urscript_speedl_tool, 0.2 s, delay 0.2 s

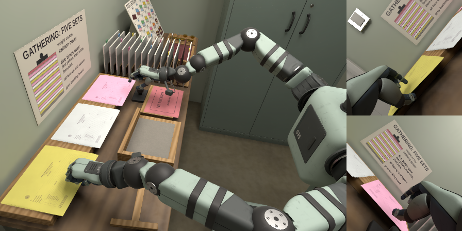R -100 526 833, -64 76 9, -76 -64 10, 16, tips 13 19 105, 13 59 105, 5 36 63, -8 34 56. L -196 561 388, -49 87 9, 85 50 -16, 17, tips 13 -19 105, 13 -60 106, 5 -37 62, -8 -34 56. Base. Camera 610, 7 63 78, 99 -11 0

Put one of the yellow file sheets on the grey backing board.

speedl(in_tool([-0.002, 0.000, 0.001, 0.00, 0.00, 0.00]), a=5) # right
rq_move(204) # right
set_thumb([0.000, 0.000, 0.000]) # right
set_index([0.000, 0.000, 0.000]) # right
set_middle([0.000, 0.000, 0.000]) # right
set_ring([0.000, 0.000, 0.000]) # right
speedl(in_tool([-0.002, 0.002, -0.013, 0.39, -0.01, -0.04]), a=5) # left
rq_move(228) # left
set_thumb([0.000, -0.001, 0.004]) # left
set_index([0.000, 0.007, 0.000]) # left
set_middle([0.000, 0.000, 0.005]) # left
set_ring([0.000, 0.000, -0.001]) # left
set_base([0.000, 0.000, 0.00])
